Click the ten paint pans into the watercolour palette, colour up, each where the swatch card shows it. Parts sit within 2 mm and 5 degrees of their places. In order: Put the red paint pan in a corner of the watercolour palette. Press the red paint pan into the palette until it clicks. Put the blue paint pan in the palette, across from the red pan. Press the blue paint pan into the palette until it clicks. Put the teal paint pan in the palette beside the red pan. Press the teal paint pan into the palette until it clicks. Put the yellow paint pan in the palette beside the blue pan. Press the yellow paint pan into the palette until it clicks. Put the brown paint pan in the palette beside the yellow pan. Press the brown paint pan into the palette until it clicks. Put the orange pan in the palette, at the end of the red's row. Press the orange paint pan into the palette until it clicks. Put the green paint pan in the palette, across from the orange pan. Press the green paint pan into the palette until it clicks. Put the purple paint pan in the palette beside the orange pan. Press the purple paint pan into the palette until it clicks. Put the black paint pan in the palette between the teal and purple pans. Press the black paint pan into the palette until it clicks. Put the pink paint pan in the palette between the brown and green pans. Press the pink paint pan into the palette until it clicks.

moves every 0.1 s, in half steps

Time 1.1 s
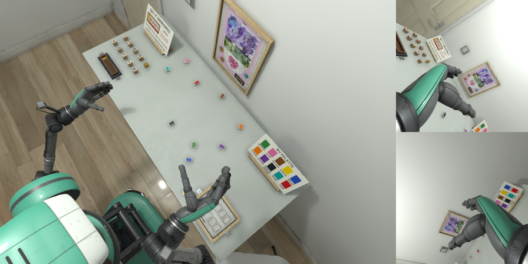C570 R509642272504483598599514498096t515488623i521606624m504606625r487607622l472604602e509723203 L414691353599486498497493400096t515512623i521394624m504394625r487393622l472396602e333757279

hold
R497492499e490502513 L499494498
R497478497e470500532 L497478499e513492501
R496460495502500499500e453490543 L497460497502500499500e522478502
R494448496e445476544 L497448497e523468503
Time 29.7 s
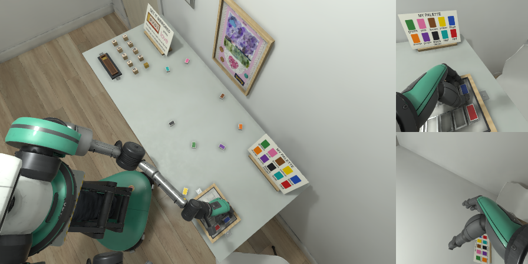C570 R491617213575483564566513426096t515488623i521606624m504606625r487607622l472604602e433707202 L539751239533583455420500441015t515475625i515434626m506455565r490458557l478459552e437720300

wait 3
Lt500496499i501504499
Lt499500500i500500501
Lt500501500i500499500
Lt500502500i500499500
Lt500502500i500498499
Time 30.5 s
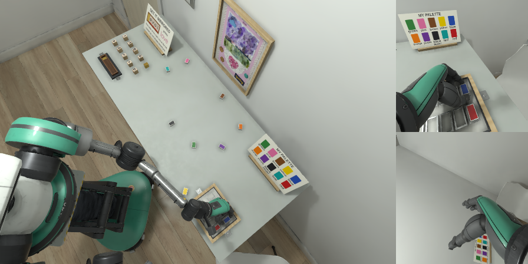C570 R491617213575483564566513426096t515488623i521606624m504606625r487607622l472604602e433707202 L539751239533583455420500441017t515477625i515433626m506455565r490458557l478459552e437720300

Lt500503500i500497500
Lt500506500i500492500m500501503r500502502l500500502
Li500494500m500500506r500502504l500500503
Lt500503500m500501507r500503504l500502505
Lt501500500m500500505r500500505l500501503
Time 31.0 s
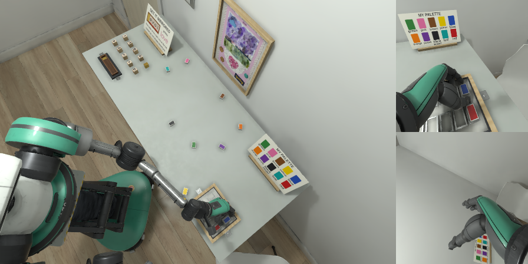C570 R491617213575483564566513426096t515488623i521606624m504606625r487607622l472604602e433707202 L539751239533583455420500441027t515483625i515425626m506456570r490460561l478459556e437720300

Lm500500503r500500504
Lt500499500m500500502r500499503l501500502
L500492500r500500502
L498480501
L497472499l500501501
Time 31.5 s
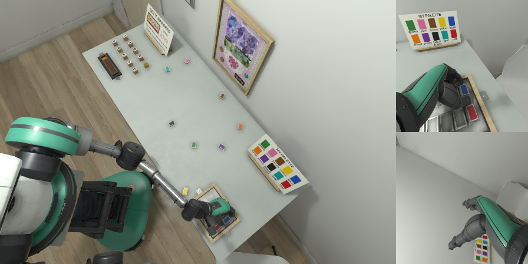C570 R491617213575483564566513426096t515488623i521606624m504606625r487607622l472604602e433707202 L539750239533583455420500441026t515482625i515425626m506456574r490460566l479460559e437720300

L497470497498500501500
L491476493496500506500
L481482486491500510500
L475492482489500515500
L475502482487500516500
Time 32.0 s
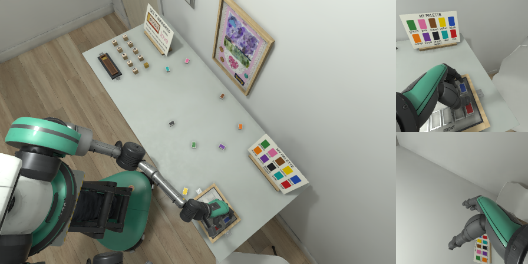C570 R491617213575483564566513426096t515488623i521606624m504606625r487607622l472604602e433707202 L536745236528582451420492441026t515482625i515425626m506456574r490460566l478461559e438719300

L485510489490500513500
L494520496
L501528502499500503500
L501532502
L501538502
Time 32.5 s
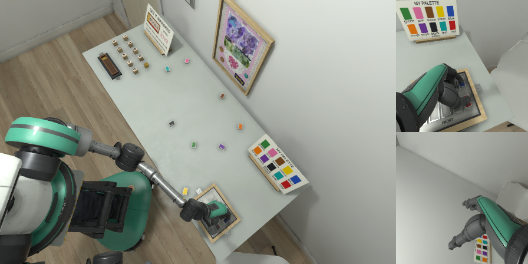C570 R491617213575483564566513426096t515488623i521606624m504606625r487607622l472604602e433707202 L534748235524581447420485441024t515482625i516427625m506456574r490460566l478461559e437720299

L500544500
L500546500i497495501
L497544499
Li496492501
Li496491502
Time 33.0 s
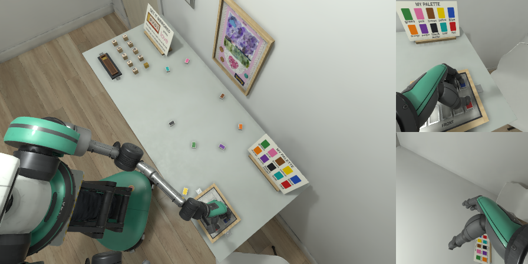C570 R490617213575483564566513426096t515488623i521606624m504606625r487607622l472604602e433707202 L534749235527580447420488441023t515482625i517430624m506456574r490460566l478461559e436721299

Li495490502
L497540497i495489502
L497526499i494488501e504496500
L496508502i494488501e506494504
L493488520501496508500i494489501e505496522
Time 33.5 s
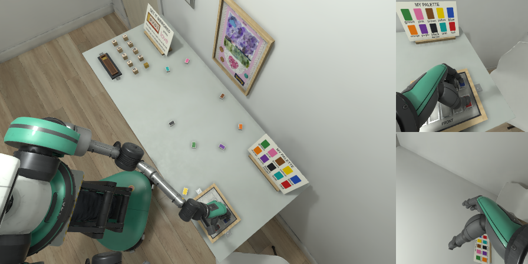C570 R490617213575483564566513426096t515488623i521606624m504606625r487607622l472604602e433707202 L534748235526581447420487441024t515482625i516427625m506456574r490460566l478461559e437720300

L484470546500492504500i495490500e500504541
L472464579497486499500e483518563
L461468600496482495500i501505500e467530577
L456480613494478492500i502508500e453536585
L457486615494476490500e443534586
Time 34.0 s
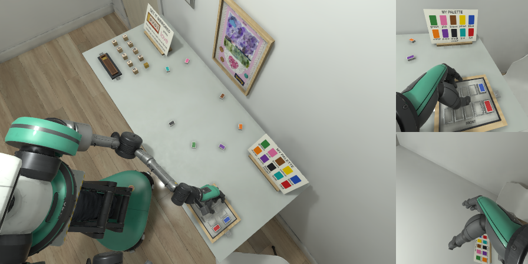C570 R491617213575483564566513426096t515488623i521606624m504606625r487607622l472604602e433707202 L528742251532580449427486433028t515482625i513420626m506456574r490460566l478461559e431726315

L457490615493476488500e436530585
L457492615492476486500e430522583
L455496616494478485500
L457494615494478485500
L456496613496478486500
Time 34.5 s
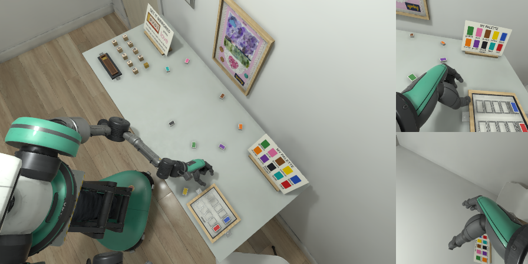C570 R491617213575483564566513426096t515488623i521606624m504606625r487607622l472604602e433707202 L518739280550572452440490421026t515482625i515424626m506456574r490460566l478461559e413731336

L456496613497478488500e425494570
L456498613498478490500e429486568
L458498613500478494500e428480562
L458500613502478495500e429478553
L458498613502478495500e429474549
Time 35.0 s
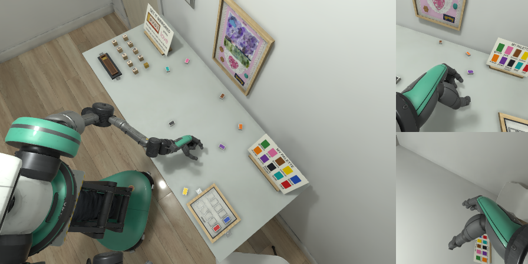C570 R491617213575483564566513426096t515488623i521606624m504606625r487607622l472604602e433707202 L507738312566566463457493410026t515482625i515424626m506456574r490460566l478461559e395727352

L457502611502478495500e429474542
L459500610503478497500e431474533
L460502612501478497500e432476524
L460502612501478497500e433480517
L458502613503478497500e434484508
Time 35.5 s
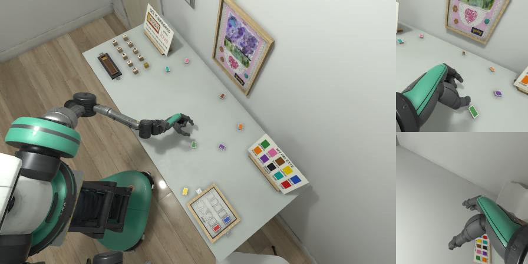C570 R491617213575483564566513426096t515488623i521606624m504606625r487607622l472604602e433707202 L497738338573564475472494404026t515482625i515424626m506456574r490460566l478461559e377721360

L458502613504478498500e437488500
L458502613504478498500e444490495
L460504612502478499500e452490494
L460504612503478501500e461490495
L460504612503478503500e469490498
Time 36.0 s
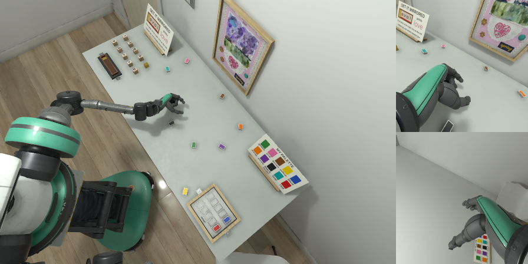C570 R491617213575483564566513426096t515488623i521606624m504606625r487607622l472604602e433707202 L486739370577563492492497400026t515482625i515424626m506456574r490460566l478461559e363718360

L459504610502478506500e477490501
L461504609501478508500e486490504
L462504611502478510500e494488507
L462508611503478512500e498486510
L462508611501478513500e503486512
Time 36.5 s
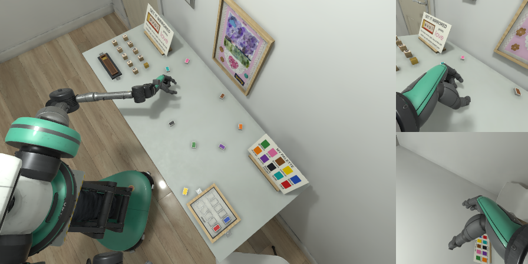C570 R491617213575483564566513426096t515488623i521606624m504606625r487607622l472604602e433707202 L476741399572569507510499401026t515482625i515424626m506456574r490460566l478461559e359715361

L462508611500478511500e507488512
L461510609499478509500e510490513
L463512604500480506500e512490512
L468514591502482504500e513494510
L474516573501486502500e513498505
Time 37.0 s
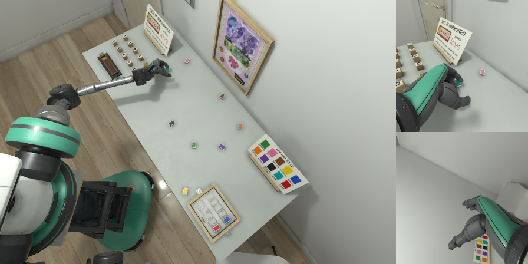C570 R491617213575483564566513426096t515488623i521606624m504606625r487607622l472604602e433707202 L467744426565574518527500404026t515482625i515424626m506456574r490460566l478461559e362712364

L483516548500490500500e510502502
L490514528502494499500e507500501
L496510510e502502499
hold
hold
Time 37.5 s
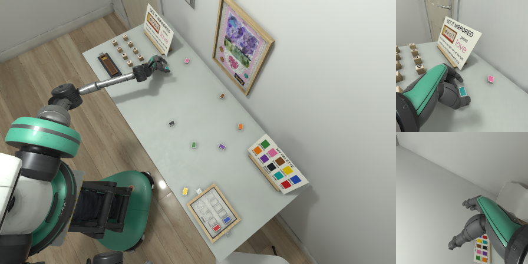C570 R491617213575483564566513426096t515488623i521606624m504606625r487607622l472604602e433707202 L464747433564574522532500405026t515482625i515424626m506456574r490460566l478461559e363712364

hold
hold
L498504501
L496512502
L496518502500502500500
L498520501
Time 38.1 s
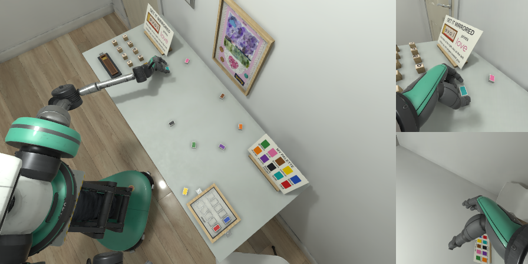C570 R491617213575483564566513426096t515488623i521606624m504606625r487607622l472604602e433707202 L464749433564573522532500405026t515482625i515424626m506456574r490460566l478461559e363713364

L498518501
L498516501
hold
L500504500
hold
hold
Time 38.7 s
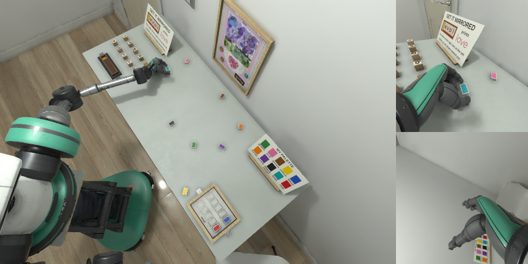C570 R491617213575483564566513426096t515488623i521606624m504606625r487607622l472604602e433707202 L464752433564573521531500405026t515482625i515424626m506456574r490460566l478461559e363714363

hold
L500500500t500495500i500507500
L500502500
Lt500495500i500508500
Lt500495500i500508500
Lt500495500i501508500
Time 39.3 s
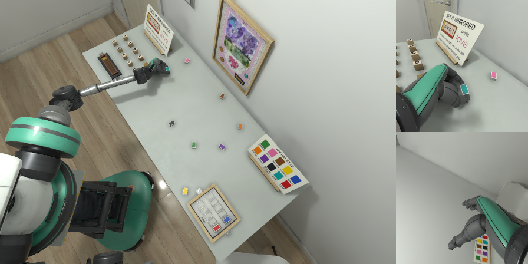C570 R491617213575483564566513426096t515488623i521606624m504606625r487607622l472604602e433707202 L464753434564573521531500405016t515476625i515433626m506456574r490460566l478461559e363714363

Lt500498499i500504499
Lt500493498i501507497m500500499r500500499l501500499
Lt501491498i501509497m500500497r500500497l501500497
Lt501490498
L500494496t501491498m500500497r500500497l501500497
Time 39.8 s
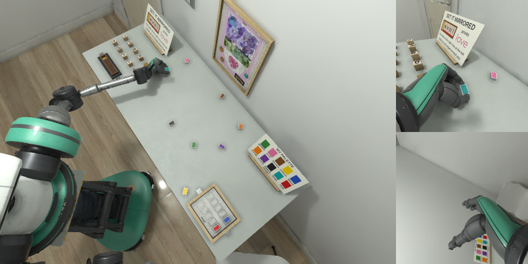C570 R491617213575483564566513426096t515488623i521606624m504606625r487607622l472604602e433707202 L464753433564574521531500405015t515476624i515435625m506456571r490460563l479461557e363714363

L502484490500502500500m500500497r500500497
L506474474500506500500m500500497l500499498
L513470453500510500500m500500497r500500497l500499498e486490502
L521470431499514498500e481494497
L528474411500518496500m500500497r500499498l500499498e482500492
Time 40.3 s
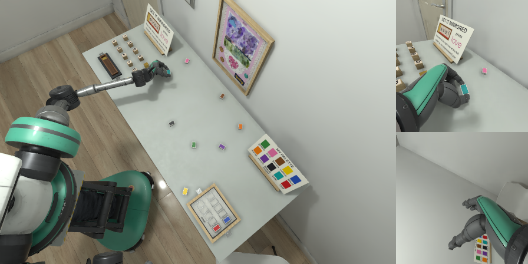C570 R491617213575483564566513426096t515488623i521606624m504606625r487607622l472604602e433707202 L467747422566573516524500403015t515475624i515435626m507456567r490460559l479460554e360713363

L530480399501520493500e480510484
L531484392502520488500e481516480
L531486392502520484500m500499499r500499499e481520475
L533490391501520482500e483520475
L533490391502522484500e488520477
